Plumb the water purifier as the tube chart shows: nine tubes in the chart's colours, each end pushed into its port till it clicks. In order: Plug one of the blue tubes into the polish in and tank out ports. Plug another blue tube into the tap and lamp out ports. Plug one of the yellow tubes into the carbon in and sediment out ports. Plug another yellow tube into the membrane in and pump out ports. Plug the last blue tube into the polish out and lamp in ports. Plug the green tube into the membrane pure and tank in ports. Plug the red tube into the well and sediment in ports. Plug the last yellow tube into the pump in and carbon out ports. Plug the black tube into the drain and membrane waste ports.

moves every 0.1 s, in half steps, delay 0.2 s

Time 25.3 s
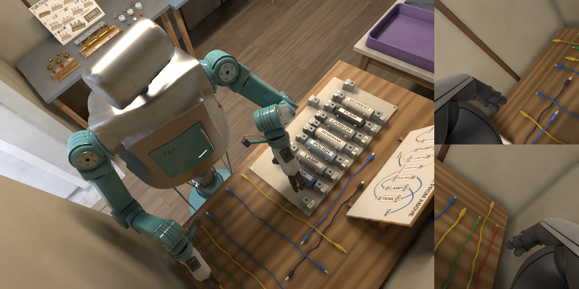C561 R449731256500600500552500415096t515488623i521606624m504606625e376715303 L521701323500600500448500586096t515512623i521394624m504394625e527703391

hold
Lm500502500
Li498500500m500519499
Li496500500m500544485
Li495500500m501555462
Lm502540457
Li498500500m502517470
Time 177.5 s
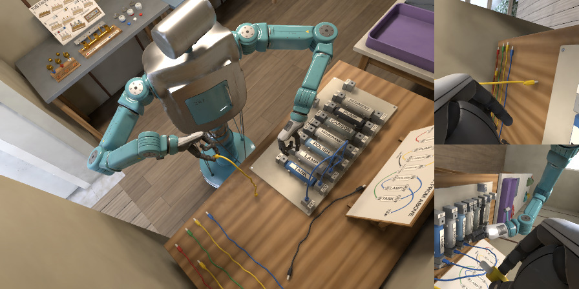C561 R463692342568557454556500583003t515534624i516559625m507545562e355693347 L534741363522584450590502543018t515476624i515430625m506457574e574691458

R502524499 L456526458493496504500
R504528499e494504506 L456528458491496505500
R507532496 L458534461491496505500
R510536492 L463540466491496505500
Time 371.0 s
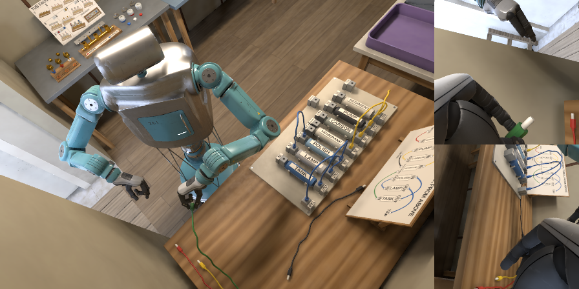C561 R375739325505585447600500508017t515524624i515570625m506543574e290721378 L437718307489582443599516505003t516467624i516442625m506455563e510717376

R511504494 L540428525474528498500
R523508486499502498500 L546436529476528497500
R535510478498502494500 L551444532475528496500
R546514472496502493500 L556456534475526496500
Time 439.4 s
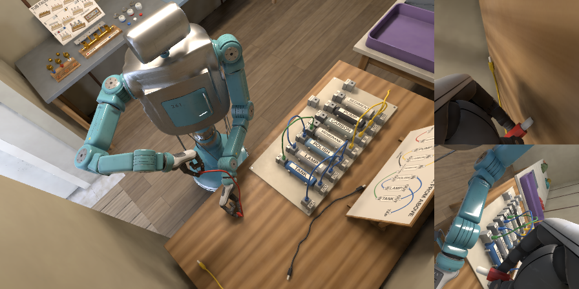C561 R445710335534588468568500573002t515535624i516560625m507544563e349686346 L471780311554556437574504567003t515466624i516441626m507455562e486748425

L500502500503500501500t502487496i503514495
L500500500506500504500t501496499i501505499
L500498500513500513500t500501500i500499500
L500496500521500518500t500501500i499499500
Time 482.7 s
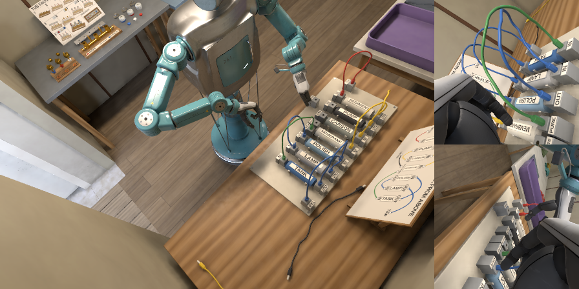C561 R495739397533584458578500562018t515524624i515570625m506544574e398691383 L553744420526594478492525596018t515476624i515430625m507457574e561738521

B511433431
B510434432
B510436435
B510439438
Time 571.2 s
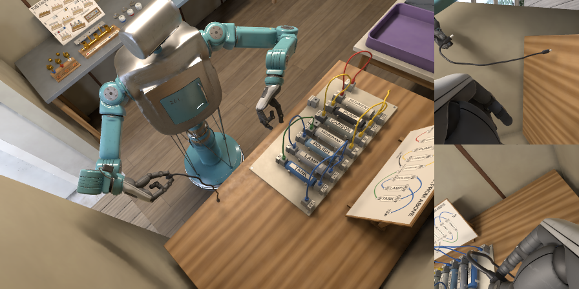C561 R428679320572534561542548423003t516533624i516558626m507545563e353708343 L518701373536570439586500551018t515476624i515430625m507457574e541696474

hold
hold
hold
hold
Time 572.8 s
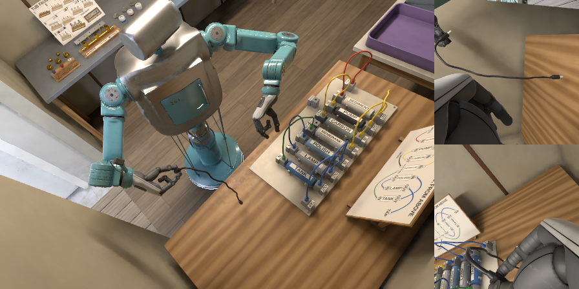C561 R433682325572534561542548423003t516533624i516558626m507545563e354712345 L514707368535571439586502552018t515476624i515430625m507457574e539701468

R512530517500500500500 L460548463500498506500
R507532508 L462546462500498506500
R503534503 L465548463498498507500
R502536499 L468552466
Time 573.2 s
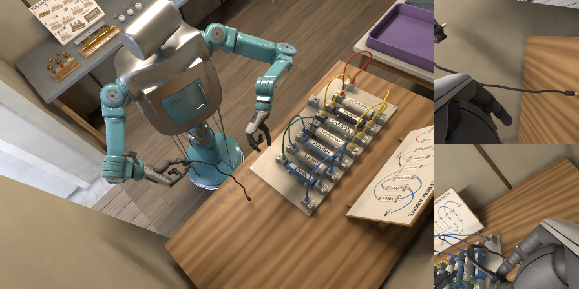C561 R439688334571534561543548424003t516533624i516558626m507545563e355718348 L504719358532573440584507553018t515476624i515430625m507457574e535708460

R506538498 L472556472499498504500
R511540496 L476562478500498506500
R519546494 L482566483498498507500
R525548492 L487570485498498507500
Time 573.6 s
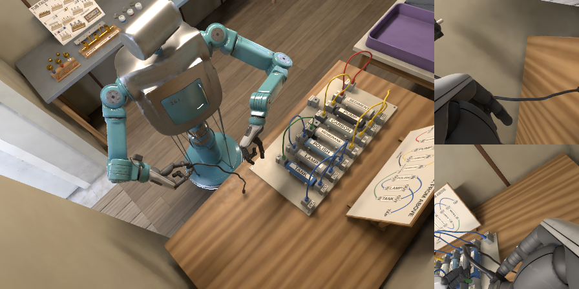C561 R440696334571534561543548424003t516533624i516558626m507545563e353722351 L497730351530574440583510554018t515476624i515430625m507457574e530716454

R524546490 L487572487500498506500
R522538491 L487570487500498506500
R515528495 L488570489500500506500
R509516497 L488570489500498506500
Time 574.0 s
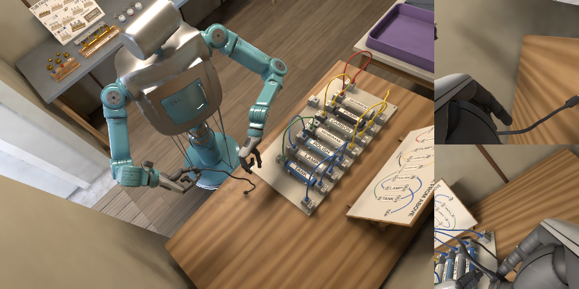C561 R444706332571534561543548424003t516533624i516558626m507545563e354726354 L494745347527576440582515556018t515476624i515430625m507457574e525723454

R506508498 L488564489500498506500
L488556489499498504500
R500500500 L493540492499500503500
L496524495499500503500
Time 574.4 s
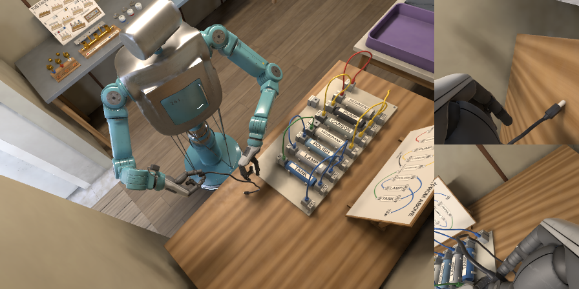C561 R447710331571534561543548424003t516533624i516558626m507545563e355728355 L491760345523577441580519556018t515476624i515430625m507457574e520729454

L499512498
hold
hold
Rt500518493i503482493
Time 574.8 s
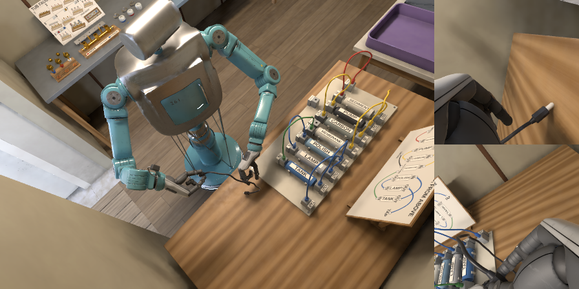C561 R447710331571534561543548424003t516533624i516558626m507545563e355728355 L490766344522577440580521557018t515476624i515430625m507457574e518730453

hold
hold
hold
hold
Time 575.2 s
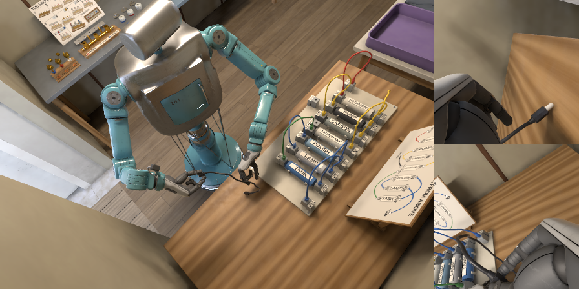C561 R447710331571534561543548424003t515534624i516558626m507545563e355728355 L490766344522577440580521557018t515476624i515430625m507457574e518730454

hold
hold
hold
hold
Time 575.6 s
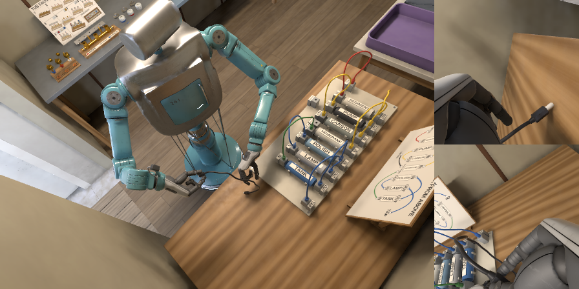C561 R447710331571534561543548424003t515534624i516558626m507545563e355728355 L490766344522577440580521557018t515476624i515430625m507457574e518730453

hold
hold
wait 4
Rt502517494
hold
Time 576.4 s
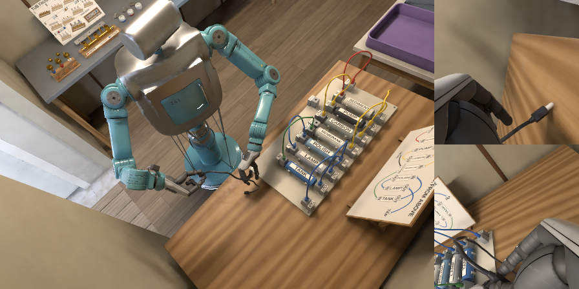C561 R447710331571534561543548424003t514534624i516558626m507545563e355728355 L490766344522577440580521557018t515476624i515430625m507457574e518730454

hold
hold
hold
hold
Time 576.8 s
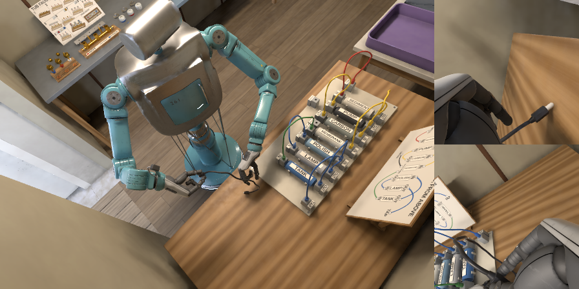C561 R447710331571534561543548424003t515534624i516558626m507545563e355728355 L490766344522577440580521557018t515476624i515430625m507457574e518730454

hold
hold
hold
hold
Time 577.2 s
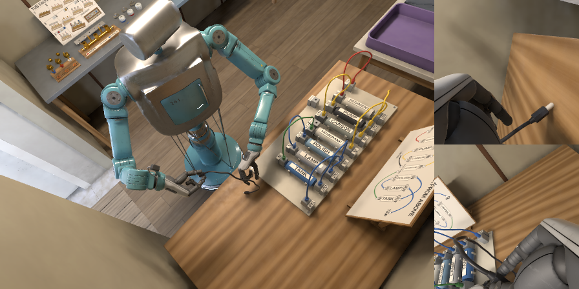C561 R447710331571534561543548424003t515534624i516558626m507545563e355728355 L490766344522577440580521557018t515476624i515430625m507457574e518730453

hold
hold
hold
hold
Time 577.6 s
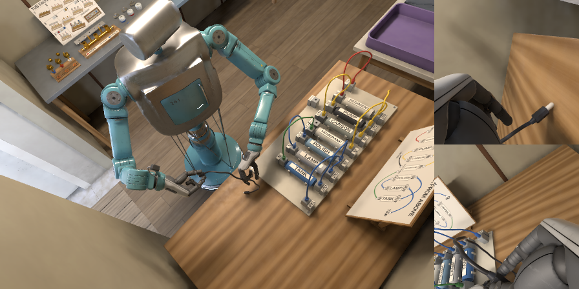C561 R447710331571534561543548424003t515534624i516558626m507545563e355728355 L490766344522577440580521557018t515476624i515430625m507457574e518730453

hold
hold
hold
Rt503517494
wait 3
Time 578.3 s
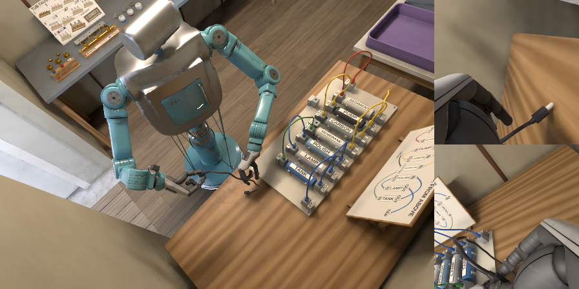C561 R447710331571534561543548424003t515534624i516558626m507545563e355728355 L490766344522577440580521557018t515476624i515430625m507457574e518730453

hold
hold
hold
hold
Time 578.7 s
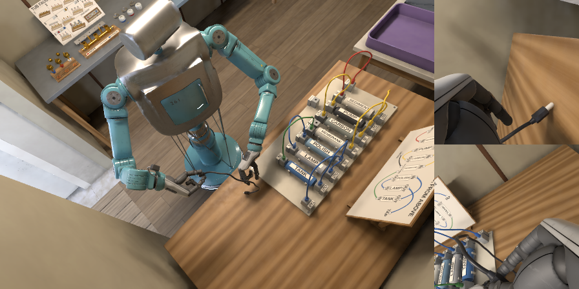C561 R447710331571534561543548424003t516534624i516558626m507545563e355728355 L490766344522577440580521557018t515476624i515430625m507457574e518730453

hold
hold
hold
hold
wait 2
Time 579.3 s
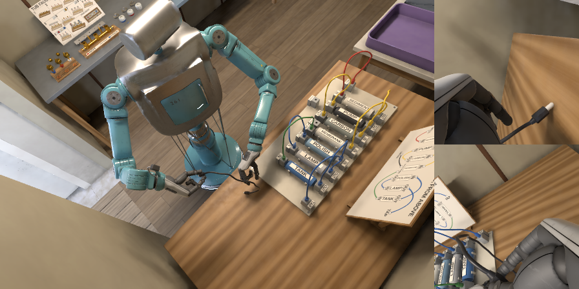C561 R447710331571534561543548424003t516534624i516558626m507545563e355728355 L490766344522577440580521557018t515476624i515430625m507457574e518730453

L493498498503496503500
L483498493507492508500
L471498489513488513500
L465498484516486518500
L468508481517484520500
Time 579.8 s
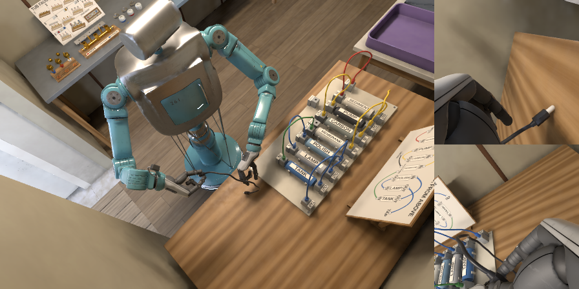C561 R447710331571534561543548424003t516534624i516558626m507545563e355728355 L489766343522578442578521559018t515476624i515430625m507457574e517732452

L480520479517482520500
L492532477514484516500
L499540477510490511500
L502542480506494506500
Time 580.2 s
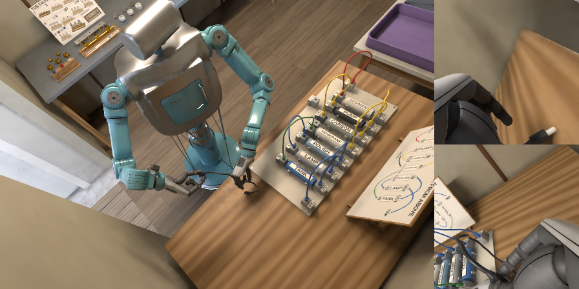C561 R447710331571534561543548424003t516534624i516558626m507545563e355728355 L482768340516588456567523571018t515476624i515430625m507457574e510734446

L503540482
L504530488
L503518491
L503510495
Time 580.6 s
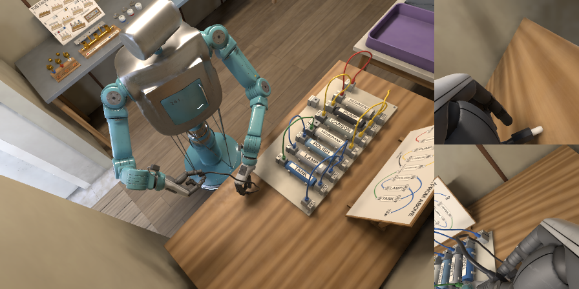C561 R447710331571534561543548424003t516534624i516558626m507545563e355728355 L482776336513591461561523575018t515476624i515430625m507457574e506735441

hold
hold
hold
L501498502501502502500t500495500i500504500
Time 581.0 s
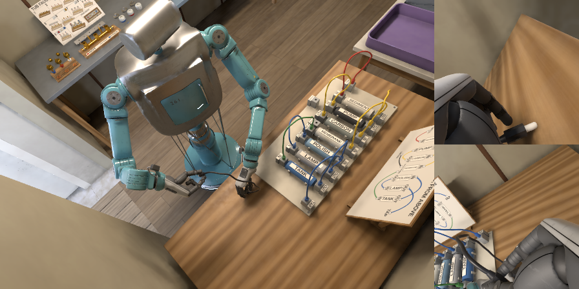C561 R447710331571534561543548424003t516534624i516558626m507545563e355728355 L482780334513591461562523575018t515476624i515430625m507457574e505735440

L501498502503502501500
Lt500495500i500504500
Lt500495500i500504500
Lt500496500i500504500
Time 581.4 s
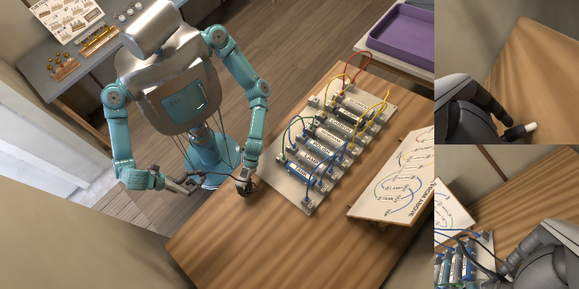C561 R447710331571534561543548424003t516534624i516558626m507545563e355728355 L482780335512592462562523575012t515472624i515433625m507457574e505735440

Lt500495500i500504500
Lt500495500i500504500
Lt500495500i501504500
Lt500497499
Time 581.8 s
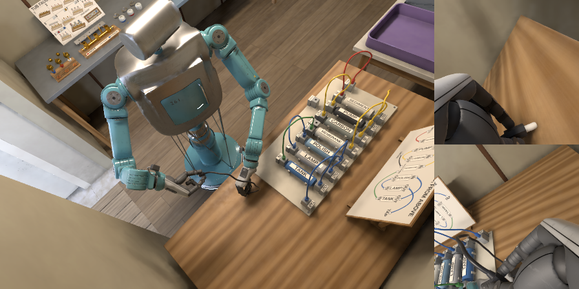C561 R447710331571534561543548424003t516534624i516558626m507545563e355728355 L482780335512592462562523575005t515467625i515437625m507457574e505734440

Lt501491497i502509497m500500498
Lt501485494i502515494m500500497
R500502500 Lt502484494i502516494m500500497
R499510496498502501500 L503492503500504500500t502483494i502516494m500500497
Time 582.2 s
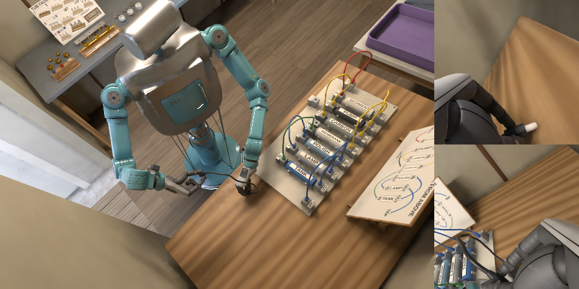C561 R447710331571534561543548424003t516534624i516558626m507545563e355728355 L482780335512592462562523575002t515465624i516439625m507456573e505734440

R499522490496508501500 L506480506499508498500m500500497
R499540484494516502500 L508458512499516496500m500500497
R499556477493524504500 L509440520500522494500m500500497
R499572473489530506500 L511424526499528492500
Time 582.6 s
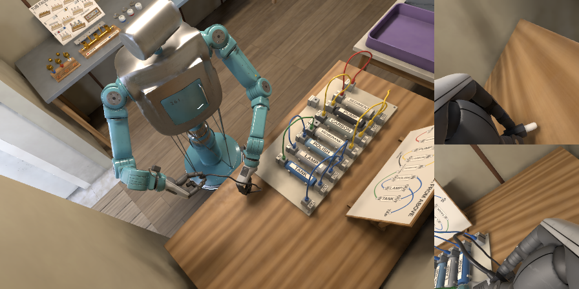C561 R447713330574535558539547421003t516534624i516558626m507545563e355729356 L483777335512591461565522572002t515465624i516439625m507456569e507733440

R504582469487532506500 L509416533499532490500m500500497
R511588471487534506500e506542549 L505410534499534490500
R517590475487536506500 L500408532499534490500m500500497
R525590479487536506500 L497408528499534490500
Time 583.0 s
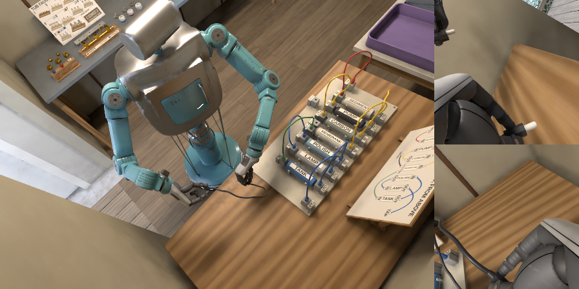C561 R448730323583542538519542411003t516534624i516558626m507545563e351735363 L485760341510590458581518556002t515465624i516439625m507456566e517727442

R532586483487536504500 L494406525499534490500
R542582488487536506500 L491406524499534490500m500499499
R551578494487536506500e561526551 L489406523501534489500
R561570501487536506500e561514532 L485404520501534491500
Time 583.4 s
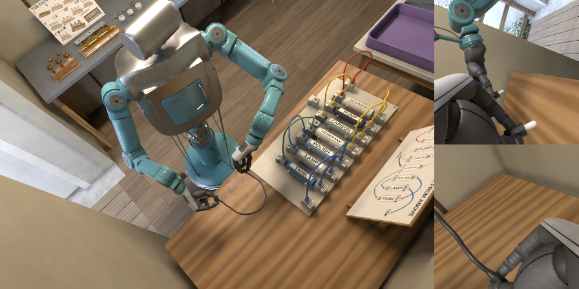C561 R454749317587548511494534406003t516534624i516558626m507545563e357744375 L484740347506589455593512535002t516465624i516439625m507456563e524717441

R570564506487534506500e565504516 L484406516499534492500
R572560508489528506500t500517494e564494502 L484414514499532492500
R570560508491522503500e560486491 L485426513499528492500
R557556506494514502500e551484489 L488446508500520494500
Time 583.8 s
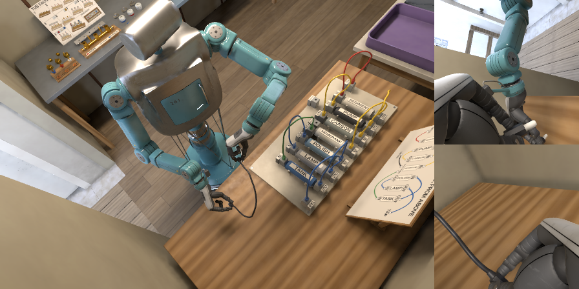C561 R467764317584552486469525408003t516534624i516558626m507545563e370747382 L481720352501588453599504510002t516464624i516439625m507455563e527707435

R542550505e544490500 L493468504501512496500
R527542506500502500500e532494506 L497484503
R517534507
R508524504
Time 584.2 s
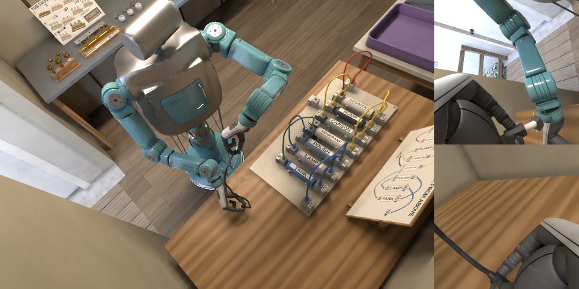C561 R477774317582552477462521410003t514534624i516558626m507545563e381745381 L479710353499588453600500498002t516464624i516439625m507455563e526699430

R503514503t503516495
R500508500
hold
hold
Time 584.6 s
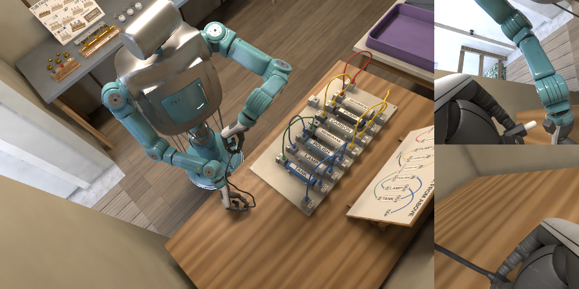C561 R480780318583552477462521410003t514533624i516558626m507545563e384744382 L478710354499588453600500497002t516464624i516439625m507455563e526699430

hold
Rt503517494
hold
hold
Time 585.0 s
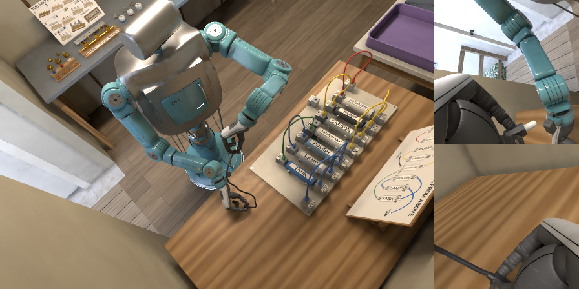C561 R480780318582552477462521410003t515533624i516558626m507545563e384744382 L478710354499588453600500497002t516464624i516439625m507455563e526699430

hold
hold
hold
hold
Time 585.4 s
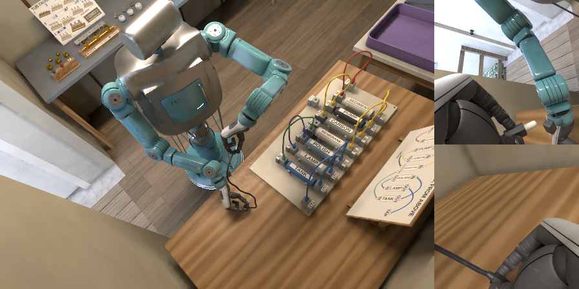C561 R480780318582552477462521410003t515533624i516558626m507545563e384744382 L478710354499588453600500497002t516464624i516439625m507455563e526699430

hold
hold
hold
hold
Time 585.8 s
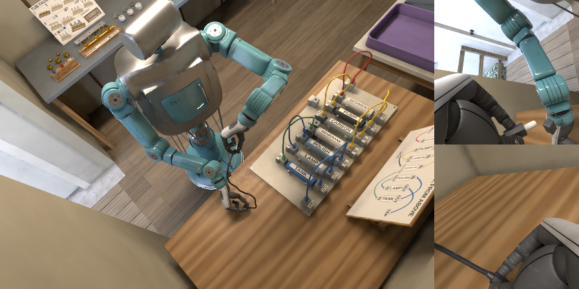C561 R480780318582552477462521410003t515533624i516558626m507545563e384744382 L478710354499588453600500497002t516464624i516439625m507455563e526699430

hold
hold
hold
hold
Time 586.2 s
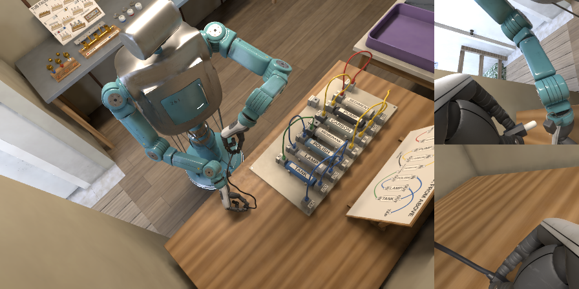C561 R480780318582552477461521410003t516533624i516558626m507545563e384744382 L478710354499588453600500497002t516464624i516439625m507455563e526699430

hold
hold
hold
hold
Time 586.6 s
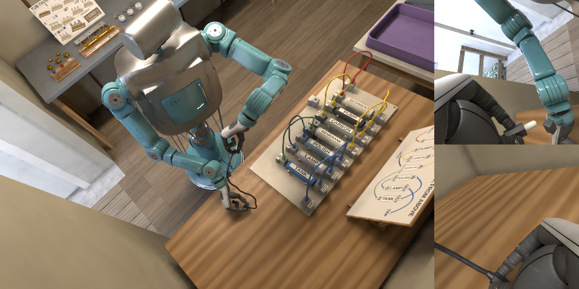C561 R480780318582552477461521410003t516533624i516558626m507545563e384744382 L478710354499588453600500497002t516464624i516439625m507455563e526699430

hold
hold
hold
hold
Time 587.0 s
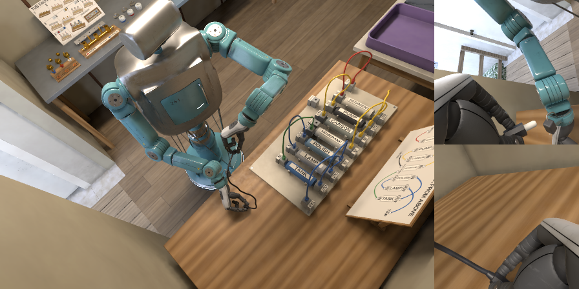C561 R480780318582552477461521410003t516533624i516558626m507545563e384744382 L478710354499588453600500497002t516464624i516439625m507455563e526699430

hold
hold
hold
hold
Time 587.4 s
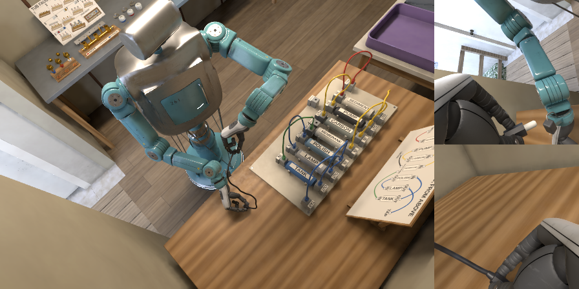C561 R480780318582552477461521410003t516533624i516558626m507545563e384744382 L478710354499588453600500497002t516464624i516439625m507455563e526699430

hold
hold
hold
hold
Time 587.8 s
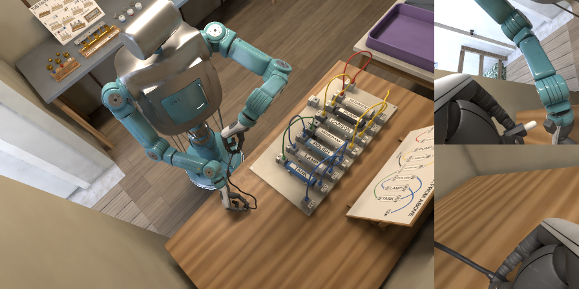C561 R479780318582552477461521410003t516533624i516558626m507545563e384744382 L478710354499588453600500497002t516464624i516439625m507455563e526699430

hold
Rt501514496i502486495
Rt500505499i501494499
Rt500499500i500501500
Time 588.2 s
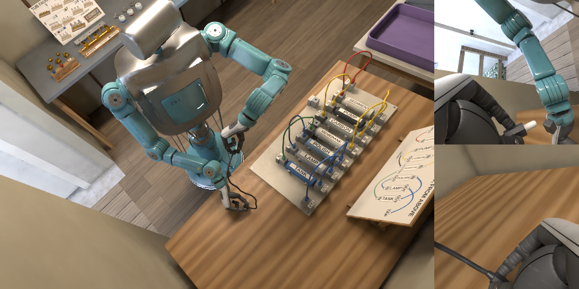C561 R480780318582552477461521410003t516533624i516558626m507545563e384744382 L478710354499588453600500497002t516464624i516439625m507455563e526699430

Rt500499500
Rt500498499i500501499
Rt500498500i500502500
Rt500495500i499506500m500500501
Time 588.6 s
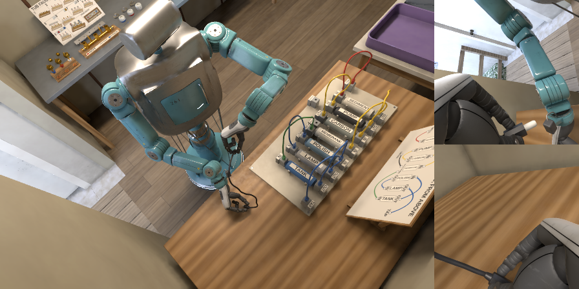C561 R479780318582552477461521410006t516531624i516560626m507545563e384744382 L478710354499588453600500497002t516464624i516439625m507455563e526699430

Rt500491500i499510499m500498504
Rt500494500m500497505
Rt500498500m499500505
Ri500501500m499500506
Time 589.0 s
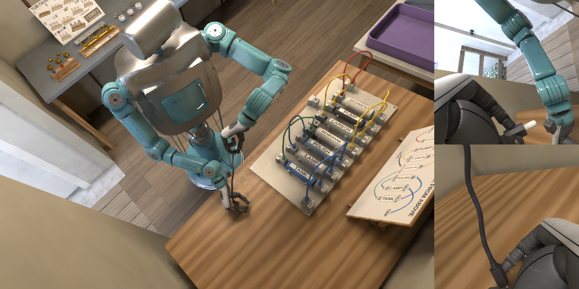C561 R480780318582552477461521410013t516527624i515565626m507544564e384744382 L478710354499588453600500497002t516464624i516439625m507455563e526699430

Rm500501506
Rt499500500
R494496502m500500502
R487490504
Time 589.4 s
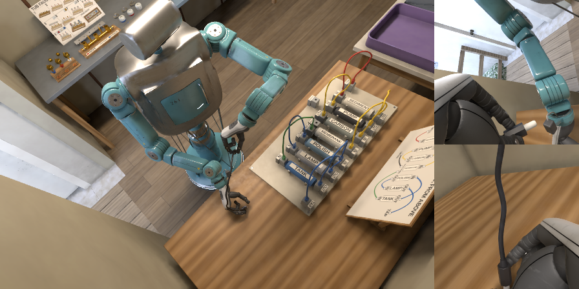C561 R480780318582552477461521410017t516524624i515570625m506543573e384744382 L478710354499588453600500497002t516464624i516439625m507455563e526699430

R475486506
R467480509m500500501
R463478510498500501500
R464476512495498504500
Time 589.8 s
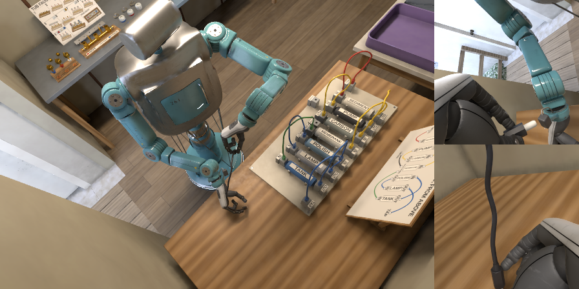C561 R476778319582552477461521410017t515524624i515570625m506543574e381745383 L478710354499588453600500497002t516464624i516439625m507455563e526699430

R469480508490492508500
R478486505482488510500
R486490503477484512500e470498485
R492492501473482515500e472494480
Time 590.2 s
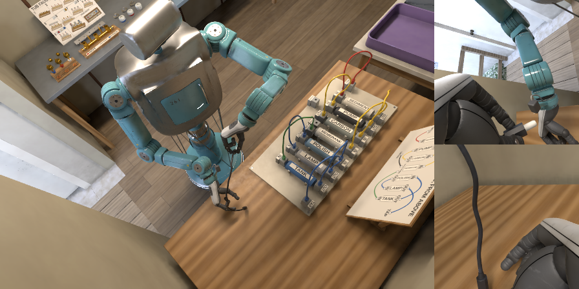C561 R468773321581554477464515408017t515524624i515570625m506543574e372747384 L478710354499588453600500497002t516464624i516439625m507455563e526699430

R493492498472482516500
R494494500472480516500
R494494500472480516500
R494494500472480516500
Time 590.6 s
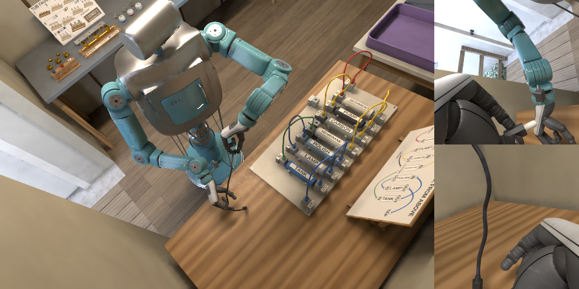C561 R466772322578558476476492403017t515524624i515570625m506543574e367746380 L478710354499588453600500497002t516464624i516439625m507455563e526699430

R494494500473480515500
R491494499473480515500
R494494500472480516500
R494494500472482516500e478488480
